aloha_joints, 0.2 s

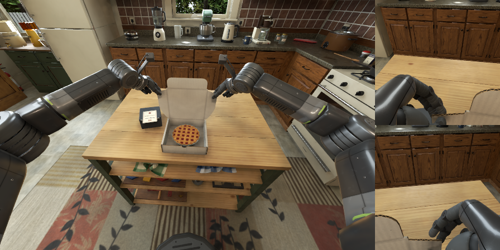R joints 87 47 -72 94 50 -68 97, 651 -219 225, 35 46 -82, 80 -60 0, 17, tips 15 31 124, 24 64 126, 6 63 125, -10 40 66, -21 39 60. L joints 94 24 -81 70 65 -53 79, 700 47 225, 15 -55 -82, -96 -27 0, 1, tips 16 -43 121, 22 -57 123, 6 -61 123, -10 -40 63, -21 -40 57. Torso joints 254. Base. Camera 116 -12 553, 72 -10 -69, -13 -99 1
[1.638, 0.420, -1.417, 1.216, 1.126, -0.932, 1.378, 0.01, 0.016, -0.043, 0.121, 0.022, -0.057, 0.123, 0.006, -0.061, 0.123, -0.010, -0.040, 0.063, -0.021, -0.040, 0.057, 1.511, 0.822, -1.251, 1.634, 0.873, -1.180, 1.700, 0.17, 0.015, 0.031, 0.124, 0.024, 0.064, 0.126, 0.006, 0.063, 0.125, -0.010, 0.040, 0.066, -0.021, 0.039, 0.060, 0.254, 0.000, 0.000, 0.000]

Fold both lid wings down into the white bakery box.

[1.638, 0.425, -1.426, 1.246, 1.076, -0.944, 1.452, 0.17, 0.015, -0.031, 0.125, 0.024, -0.058, 0.125, 0.006, -0.065, 0.125, -0.010, -0.040, 0.066, -0.021, -0.039, 0.060, 1.512, 0.816, -1.254, 1.647, 0.849, -1.211, 1.740, 0.10, 0.015, 0.035, 0.124, 0.024, 0.058, 0.126, 0.006, 0.060, 0.126, -0.010, 0.040, 0.065, -0.021, 0.039, 0.059, 0.254, 0.000, 0.000, 0.000]
